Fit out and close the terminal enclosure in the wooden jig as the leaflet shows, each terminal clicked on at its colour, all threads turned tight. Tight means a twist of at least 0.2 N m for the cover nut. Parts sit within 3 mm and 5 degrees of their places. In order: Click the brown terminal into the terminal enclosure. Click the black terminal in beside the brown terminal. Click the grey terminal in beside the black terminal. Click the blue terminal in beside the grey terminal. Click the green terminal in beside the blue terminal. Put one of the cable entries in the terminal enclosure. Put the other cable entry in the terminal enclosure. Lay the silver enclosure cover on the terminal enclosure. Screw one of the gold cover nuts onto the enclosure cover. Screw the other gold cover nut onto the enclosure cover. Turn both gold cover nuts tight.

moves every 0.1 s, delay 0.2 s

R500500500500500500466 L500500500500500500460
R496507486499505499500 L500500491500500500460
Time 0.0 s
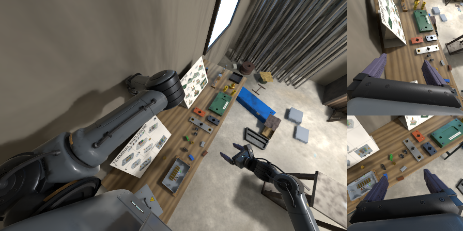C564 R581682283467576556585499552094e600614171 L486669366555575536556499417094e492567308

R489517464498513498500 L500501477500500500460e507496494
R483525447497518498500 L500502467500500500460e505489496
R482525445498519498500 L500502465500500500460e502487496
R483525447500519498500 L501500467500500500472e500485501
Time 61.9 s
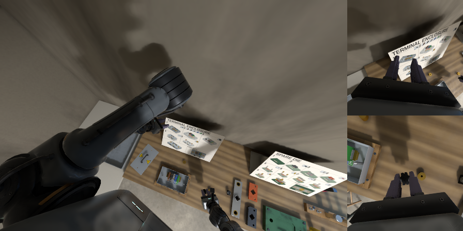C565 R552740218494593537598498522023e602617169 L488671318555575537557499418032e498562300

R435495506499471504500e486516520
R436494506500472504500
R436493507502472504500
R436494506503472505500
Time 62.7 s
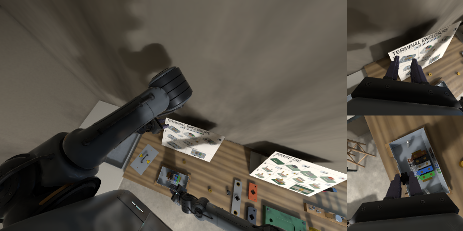C565 R492735224458589519543501590023e585631197 L488671318555575537557499418032e498562300

R488516500501495502500
R497509499
hold
hold
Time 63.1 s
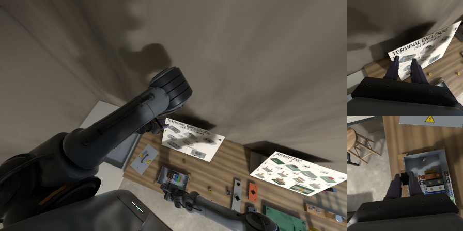C565 R484740224453587516532500595023e578635202 L488671318555575537557499418032e498562300

hold
R500503501
R500506501501500499500
R500506500
R500506499
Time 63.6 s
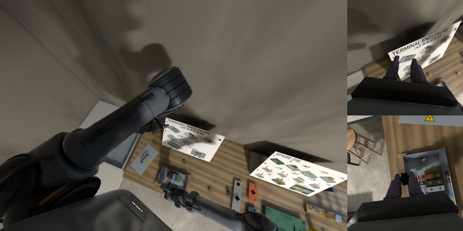C565 R484742225453587516532500595023e577635201 L488671318555575537557499418032e498562300

R500506500
R500507500
R500509500
R500510500
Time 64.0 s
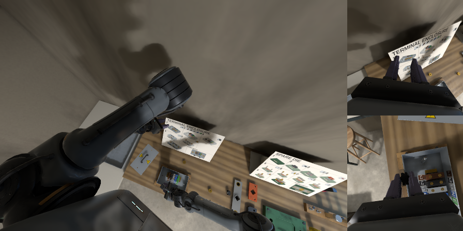C565 R484745224453587516532499595023e576636201 L488671318555575537557499418032e498562300

R500509500
R501508500
R500505500
hold
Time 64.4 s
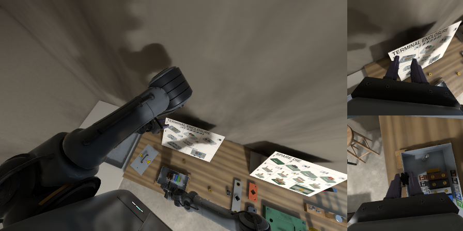C565 R484749224453587517532499595023e573638201 L488671318555575537557499418032e498562300

hold
R500500500
hold
hold
hold
R500500500500500500512
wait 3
R501493500500501500500 L495506504503506503500e493504509
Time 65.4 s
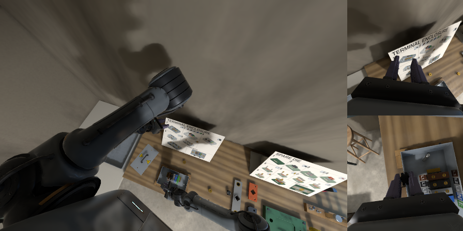C565 R484749224453587517532499595029e573638201 L488671318555575537557499418032e498562300

R505475500499502500500 L483520514512521511500e480513523
R518467499498506499500 L473532522519534517500e474525526
R541478498497514497500 L470535524522539518500e479536518
R559493494496521495500 L469535523522540518500
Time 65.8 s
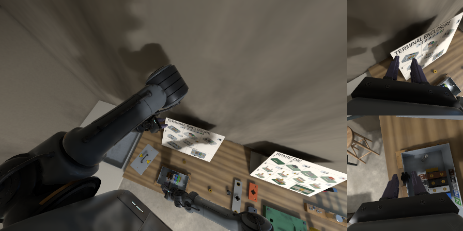C565 R486741224454587517534500594035e581634200 L483677322554577534537514408032e491568308

R568501493496524495500 L470535521521540518500
R569502493496525496500 L470533521521541517500
R570501494497526496500 L471532520520542516500
R568502494499525497500 L471531519520541516500e485534499
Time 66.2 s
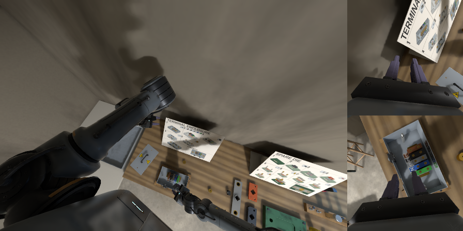C565 R511738222467591524562502578035e595626186 L469693332552581527472546416032e485586310

R569502494500525497500 L471529518520541516500e484532497
R569501494501526498500 L471528517519542515500e485532495
R569501494502526498500 L472527515518543515500e485535491
R569501494503525499500 L472526513517543514500e486534488
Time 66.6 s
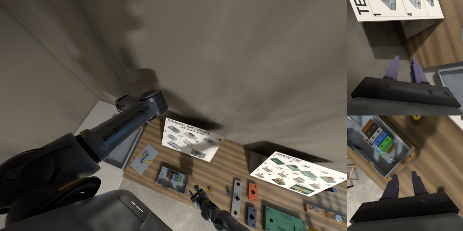C565 R542739220482593533587500549035e603617171 L456706340547586520420551467032e478601309

R569500495504525499500 L474524511516543514500e485530488
R569500494505525500500 L474523509515544513500e485528487
R568501494506525500500 L473521508514544513500e486536477
R565503494506523500500 L474518505513544514500e486544464
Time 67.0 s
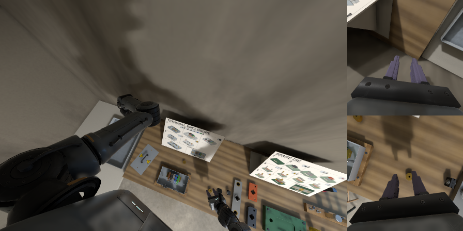C565 R572739218497591541599497512035e606610161 L445718346539591513413532536032e470616304

R556507495506520501500 L477517501512545513500e485546456
R541509496505514501500 L479514498511546513500e481543452
R519506498502507500500 L479511495509546513500e478540448
L485507493507538511500e479530454
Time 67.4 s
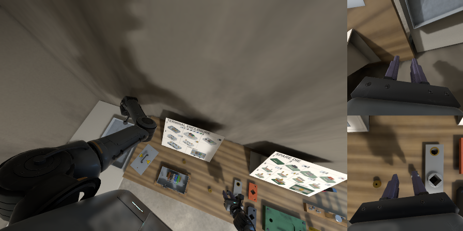C565 R597741216510588547598499482035e605610158 L434725347528596508446509584032e465630291

L493503495504520505500e489515473
L499499500502505501500
hold
hold
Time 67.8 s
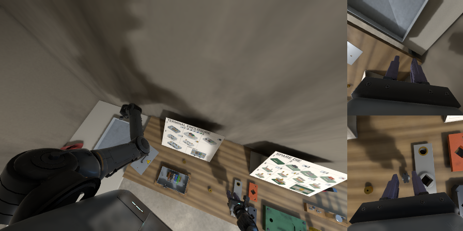C565 R602742215512587548597499476035e605610158 L428728344517598504497496600032e457643274

L492499492502519507500e485513474
L487499485503536512500e470521452
L491502484501527508500e477514463
hold
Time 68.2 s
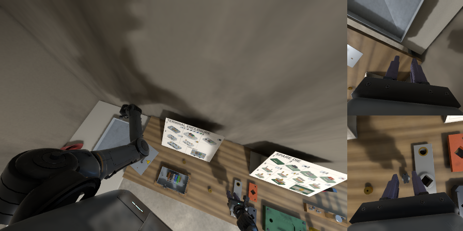C565 R602742216513587548597499476035e605611158 L426728343511599504517495598032e450648263

L501498503501501500500
hold
R500502499
R500513500
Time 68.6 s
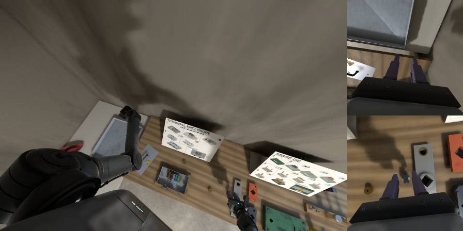C565 R602742215513587548597499476035e605611158 L425728341507600503532495595032e448649260

R499522501501500501500 L500500500
R498520501
R499513500
R500506500
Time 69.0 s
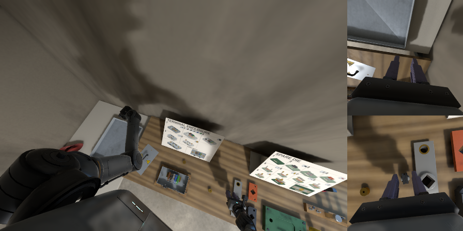C565 R601748215512587549597500476035e602616161 L424728340507600503532495595032e449649260

hold
hold
R501500500500500500464
hold
R500500500
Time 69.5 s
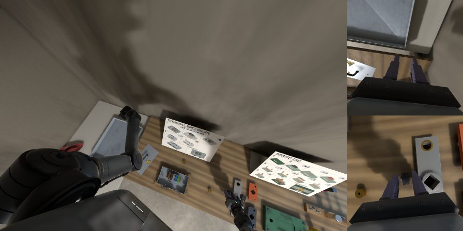C565 R601751215512587549597500476035e601618161 L424728340507600503532495595032e449649260

hold
hold
hold
R499497500 L499499498500503501500
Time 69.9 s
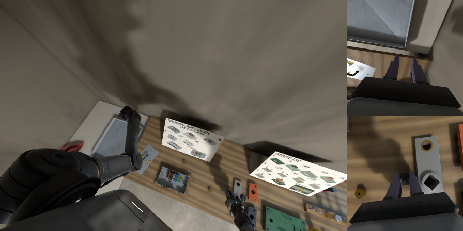C565 R601751215512586549597500476023e601618161 L424728340507600503532495595032e449649260

R491485500498496500500 L495494484501519508500e475508467
R480474500497491499500 L492488468500536515500e450510441
R460480499495483499500 L495483453499540517500e437503436
R442492502493476499500 L500477451499536516500e429493443
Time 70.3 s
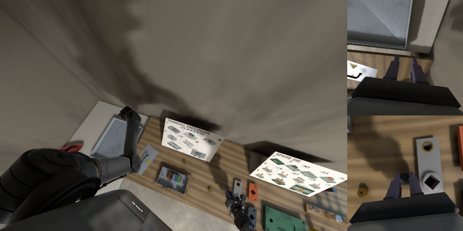C565 R599746216510587548598500480023e604613159 L423726336499600503550498587032e437651247

R435497504494473500500 L506475450499530513500
R435497503495472501500 L509476448499524511500
R440497501496473501500 L513479450500520509500
R442497503497475501500e499507521 L513481454500517507500
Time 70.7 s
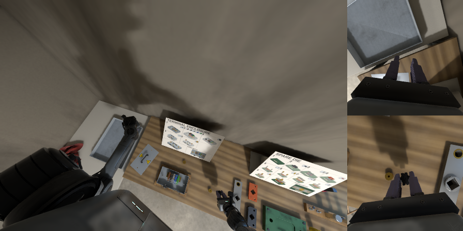C565 R574742216495591541599498516023e605612163 L424716315478597508584515552032e404644229

R445497502498476501500 L514484456500515504500
R448496503499476502500 L516487457501514502500
R452497500499478502500 L515490460501513501500
R463498502500484502500 L511495470501512500500
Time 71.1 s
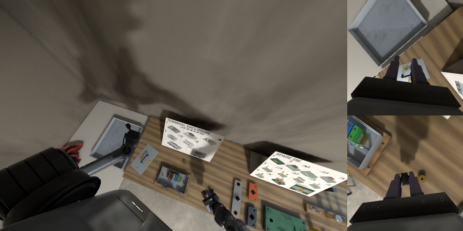C565 R549740216480592533586500552023e604616172 L430708295472595515593523530032e376629243

R472498501501488502500 L509501477501511498500
R477498500501489502500 L511503479501510497500
R477498500501490502500 L511503480501510497500
R476498502501490502500 L510503482502511496500
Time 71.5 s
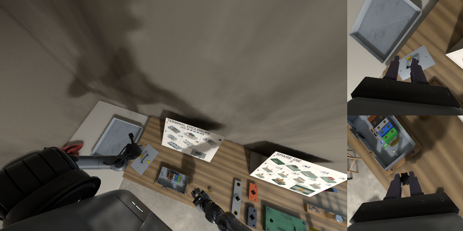C565 R534739216470592527571502571023e601619178 L435707282476594522597522513032e369621262

R469498501501486502500 L509514482503517494500e511495537
R460497501502483503500 L509527484504525491500e510502515
R456498500503481504500 L510535484505529488500
R458503501504482504500 L507544493508533487500
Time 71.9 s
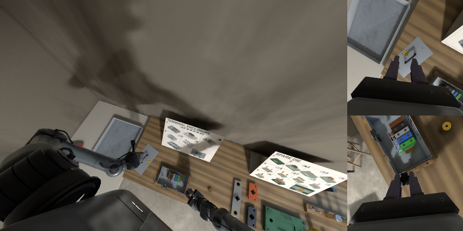C565 R521739217463590522555502583023e598622185 L439712275489595531599514492032e374619277

R464507502503485504500 L504550501510534486500
R479506500502491503500 L502547504508526489500
R494502500501497501500 L501539504505515494500
L501523502502507497500
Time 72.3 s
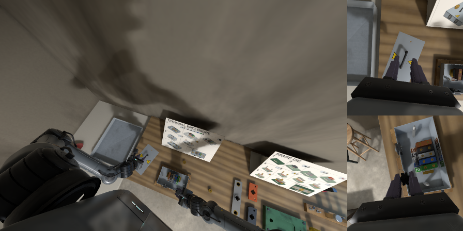C565 R505740217453587517535501594023e592627192 L442729272519590539588502452032e375621275

L500507500
hold
L500500501
hold
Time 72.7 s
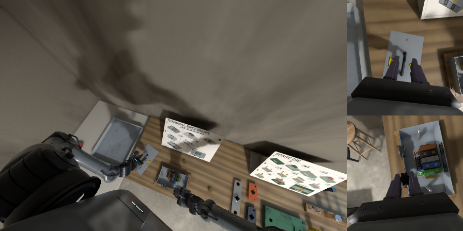C565 R504741217452586516532500595023e591628193 L442740273530587540580500440032e377624274

hold
R499502501 L500512500
R499505501 L500524500
R500506500 L500522499500499500500
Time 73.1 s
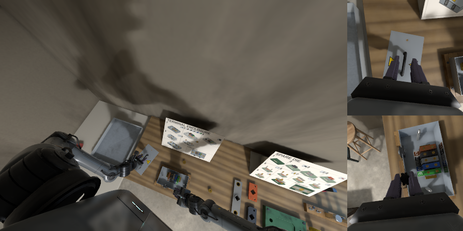C565 R504741217452586516532500595023e591628193 L442740273530587540580500440032e377624274

R500506500 L499513499
R500506500 L499506500
R500507500
R500509500
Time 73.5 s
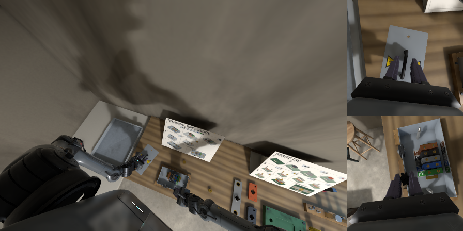C565 R503743218452586516533500595023e589629193 L442748273530587540581500441032e381629271

R500510500
R500510500
R500508500
R500504500
